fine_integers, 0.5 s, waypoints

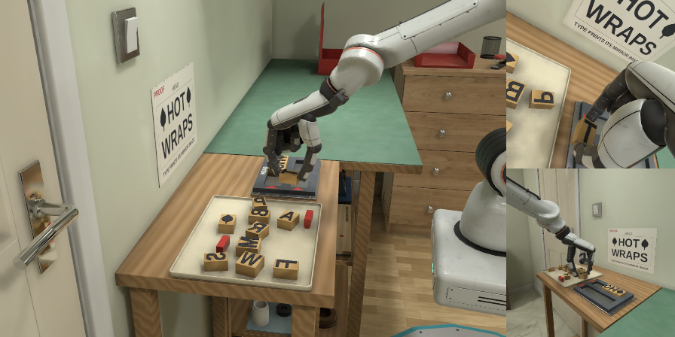R 512 49 872, 2 0 -100, 99 -13 2, 21, tips 21 38 176, 22 97 178, 9 64 89, -14 60 80, -31 59 73. Base. Camera 286 1058 1320, 27 -88 -39, -96 -29 -1
51218,4908,87174,23541,20587,240,2122,2129,3762,17648,2169,9651,17785,906,6379,8946,-1405,5993,7960,-3094,5930,7256,0,0,0

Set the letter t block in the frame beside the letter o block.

55090,-664,86929,21340,22387,815,571,2233,4420,17468,2236,8970,17598,908,6386,8944,-1426,6034,7921,-3018,5878,7315,-2,5,-1
